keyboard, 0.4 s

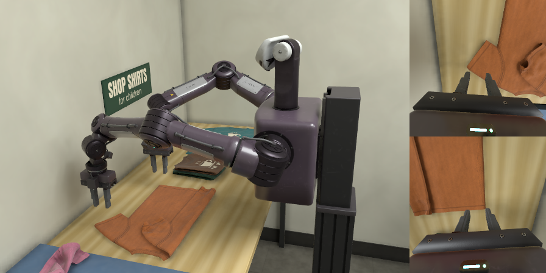R -207 668 1444, 0 100 0, -95 0 31, 35. L -378 667 1184, 0 100 0, 95 0 -31, 36. Base. Camera 1539, -1 35 94, 100 4 0

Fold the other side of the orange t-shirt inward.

R> f10 L> f10 w1
